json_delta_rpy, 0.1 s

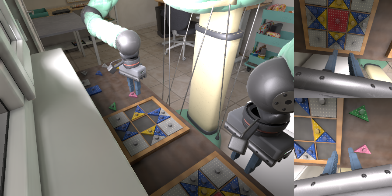R 449 164 83, 0 1 -100, 39 -92 -1, 28. L 361 629 131, 0 0 -100, 0 -100 0, 28. Base. Camera 636 751 502, -30 -74 -60, -90 42 -7

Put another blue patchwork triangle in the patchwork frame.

{"right": {"position": {"x": -3.0, "y": -27.5, "z": 0.0}, "rotation": {"roll": 0.0, "pitch": 0.1, "yaw": -5.5}}}
